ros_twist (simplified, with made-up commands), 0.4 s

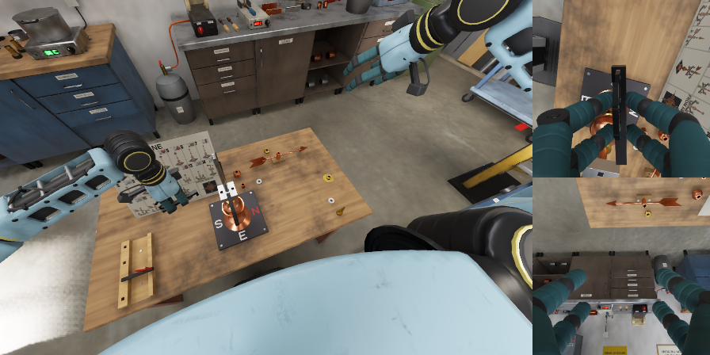R 454 -398 552, 62 0 -79, 0 100 0, 65, tips 19 -41 131, 19 41 131, -19 40 131, -19 -40 131. L 423 148 297, 0 0 -100, 96 27 0, 5, tips 19 9 130, 19 -12 130, -19 -11 130, -19 11 130. Base. Camera 118 -24 783, 51 -18 -84, -34 -94 0

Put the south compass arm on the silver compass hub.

right_twist: {linear: {x: 0.000, y: -0.003, z: -0.001}, angular: {x: 0.00, y: 0.00, z: 0.00}}
right_gripper: {position: 0.065}
right_thumb: {thumb_x: 0.000, thumb_y: 0.000, thumb_z: 0.000}
right_index: {index_x: 0.000, index_y: 0.000, index_z: 0.000}
right_middle: {middle_x: 0.000, middle_y: 0.000, middle_z: 0.000}
right_ring: {ring_x: 0.000, ring_y: 0.000, ring_z: 0.000}
left_twist: {linear: {x: 0.007, y: -0.136, z: -0.007}, angular: {x: -0.01, y: -0.01, z: -0.49}}
left_gripper: {position: 0.000}
left_thumb: {thumb_x: 0.000, thumb_y: 0.000, thumb_z: 0.000}
left_index: {index_x: 0.000, index_y: 0.000, index_z: 0.000}
left_middle: {middle_x: 0.000, middle_y: 0.000, middle_z: 0.000}
left_ring: {ring_x: 0.000, ring_y: 0.000, ring_z: 0.000}
cmd_vel: {linear: {x: 0.000, y: 0.000}, angular: {z: 0.000}}
